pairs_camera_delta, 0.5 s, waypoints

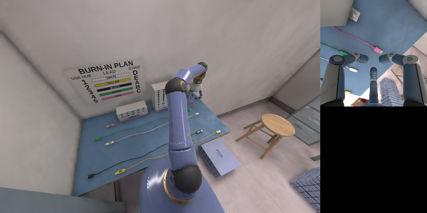R 262 -70 856, 2 69 73, 92 -30 26, 28, tips 0 -22 133, 19 11 133, -19 11 133. Base. Camera 1419, 0 -69 -73

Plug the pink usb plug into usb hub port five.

position x=+1 y=+32 z=+48 rotation rx=+0.4 ry=+1.7 rz=+1.8 grip=-2 thumb thumb_x=+0 thumb_y=+1 thumb_z=+0 index index_x=-2 index_y=-1 index_z=+0 middle middle_x=+2 middle_y=-1 middle_z=+0 | base forward=+0 left=+0 turn_left=+0.0
